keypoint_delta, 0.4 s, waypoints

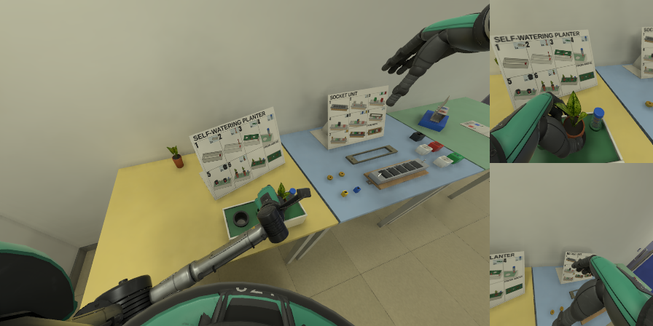R 310 133 362, -15 94 31, 35 -24 91, 96, tips 15 -12 123, 21 106 124, 4 106 125, -13 107 122, -28 104 102. L 124 521 307, 50 82 27, 46 1 -89, 25, tips 15 -18 124, 14 -72 125, 6 -45 63, -10 -42 56, -22 -41 51. Base. Head 5 46. Camera 648, 0 73 69, 100 0 0

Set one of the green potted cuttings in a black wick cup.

R500500500t500500500 L499531499494500514508500486t501479496i503521494m500500500r500500500l500500500
